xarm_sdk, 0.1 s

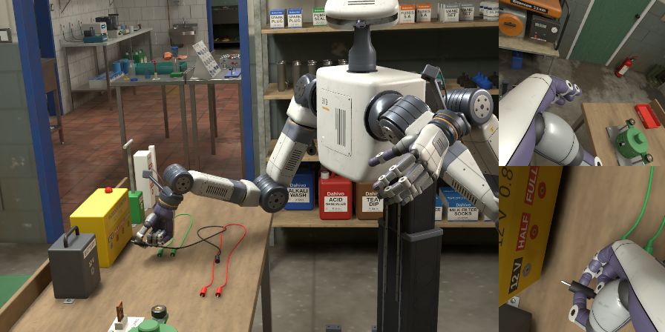R 625 -249 57, 77 32 -55, -31 -57 -77, 2, tips 18 35 107, 18 57 109, 6 46 61, -10 44 55, -22 43 50. L 326 492 426, 73 -44 -52, -46 -88 11, 96, tips 15 12 123, 21 -106 124, 4 -106 125, -13 -107 122, -28 -104 102. Base. Camera 949 1422 782, -36 -89 -29, -92 38 -4
right.set_servo_cartesian([625.2, -248.9, 56.8, -125.5, -19.9, -54.0])
right.set_gripper_position(14)
right.move_thumb(18.1, 34.5, 106.6)
right.move_index(18.4, 56.6, 108.7)
right.move_middle(6.3, 45.5, 61.2)
right.move_ring(-9.9, 43.9, 54.7)
right.move_little(-22.1, 42.6, 50.0)
left.set_servo_cartesian([325.8, 491.8, 426.2, 168.2, -57.7, -17.4])
left.set_gripper_position(850)
left.move_thumb(15.0, 12.0, 123.1)
left.move_index(21.1, -105.6, 124.2)
left.move_middle(4.0, -106.2, 125.3)
left.move_ring(-12.6, -106.9, 121.5)
left.move_little(-28.2, -104.4, 102.2)
base.move(0.0, 0.0, 0.0)

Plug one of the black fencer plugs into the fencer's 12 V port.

right.set_servo_cartesian([630.7, -251.8, 55.6, -126.0, -18.9, -52.3])
right.set_gripper_position(5)
right.move_thumb(19.1, 48.6, 98.6)
right.move_index(22.4, 40.7, 97.7)
right.move_middle(6.3, 45.5, 62.2)
right.move_ring(-9.9, 43.9, 55.7)
right.move_little(-21.7, 42.6, 50.0)
left.set_servo_cartesian([326.2, 491.9, 426.3, 168.2, -57.7, -17.4])
base.move(-0.1, -0.1, 0.0)
